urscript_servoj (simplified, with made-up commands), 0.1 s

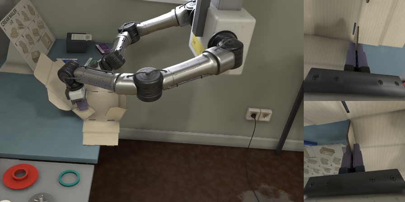R joints 64 15 -80 94 19 -93 81, 600 -20 77, 70 -17 -69, 17 98 -7, 2. L joints 79 23 -85 57 89 -100 29, 627 203 76, -29 3 -96, 9 100 0, 2. Torso joints 265. Base. Camera 642 1431 965, -20 -80 -57, -98 18 10
right: servoj([1.1156, 0.2591, -1.3989, 1.6476, 0.3291, -1.6235, 1.4188])
right: rq_move(249)
left: servoj([1.3753, 0.4036, -1.4860, 0.9956, 1.5556, -1.7382, 0.5067])
left: rq_move(250)
set_torso([0.265])
set_base([0.000, 0.000, 0.0000])

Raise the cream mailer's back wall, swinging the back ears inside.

right: servoj([1.1155, 0.2581, -1.4046, 1.6411, 0.3214, -1.6257, 1.4178])
right: rq_move(211)
left: servoj([1.3766, 0.4023, -1.4882, 0.9917, 1.5548, -1.7426, 0.5087])
left: rq_move(244)
set_base([0.000, 0.000, -0.0001])
